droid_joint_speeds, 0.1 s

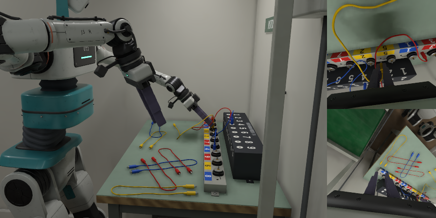R joints 115 71 -104 128 90 -70 29, 438 -236 1031, 37 20 -91, -48 87 0, 26. L joints 53 65 -73 97 39 -41 51, 608 377 855, 70 -1 -71, 1 100 0, 11. Torso joints 378. Base. Camera 551 -1053 1251, -12 97 -22, 99 12 1

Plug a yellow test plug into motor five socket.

[0.00, 0.00, 0.00, 0.00, 0.00, 0.00, 0.00, 0.79, -0.06, -0.04, -0.01, -0.06, -0.07, 0.06, 0.04, 1.00, 0.000, 0.000, 0.000, 0.00]
